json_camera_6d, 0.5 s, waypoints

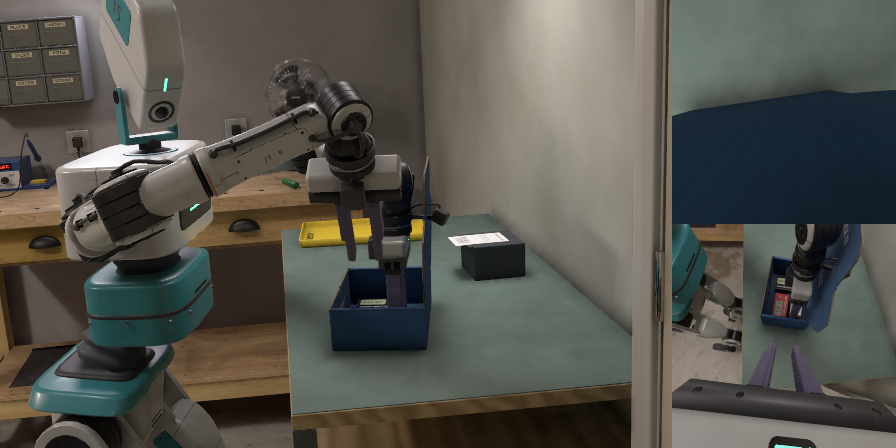R 44 39 1314, 13 72 68, 99 -3 -15, 29. L 112 176 1553, 7 97 23, -14 24 -96, 81. Base. Camera 548, -7 -97 -23
{"right": {"position": [0.044, 0.039, 1.314], "rotation": [0.084, -0.690, 0.719, 0.988, -0.034, -0.148], "gripper": 0.029}, "left": {"position": [0.112, 0.176, 1.553], "rotation": [0.988, -0.036, -0.151, -0.138, 0.235, -0.962], "gripper": 0.081}, "base": [0.000, 0.000, 0.000]}

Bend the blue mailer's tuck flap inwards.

{"right": {"position": [0.044, 0.039, 1.314], "rotation": [0.084, -0.691, 0.718, 0.988, -0.034, -0.148], "gripper": 0.029}, "left": {"position": [0.104, 0.088, 1.534], "rotation": [0.987, -0.057, -0.148, -0.131, 0.234, -0.963], "gripper": 0.077}, "base": [0.000, 0.000, 0.000]}
